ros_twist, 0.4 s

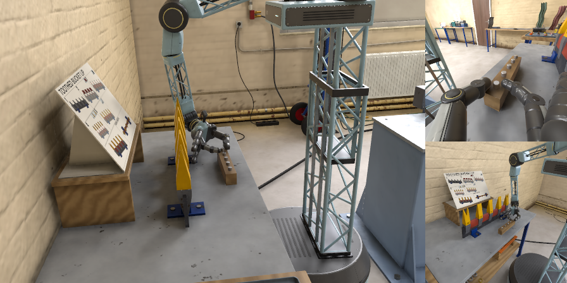R 382 86 60, -52 82 -21, 85 53 -5, 20, tips 0 -23 176, 30 125 157, 0 21 178, -30 124 157. Camera 425 1503 660, -1 -93 -37, -100 2 -4

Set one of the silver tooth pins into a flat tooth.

twist: {linear: {x: 0.000, y: 0.000, z: 0.000}, angular: {x: 0.00, y: 0.00, z: 0.00}}
gripper: {position: 0.009}
thumb: {thumb_x: 0.000, thumb_y: 0.017, thumb_z: -0.001}
index: {index_x: 0.000, index_y: 0.000, index_z: 0.000}
middle: {middle_x: 0.000, middle_y: -0.015, middle_z: -0.001}
ring: {ring_x: 0.000, ring_y: 0.000, ring_z: 0.000}
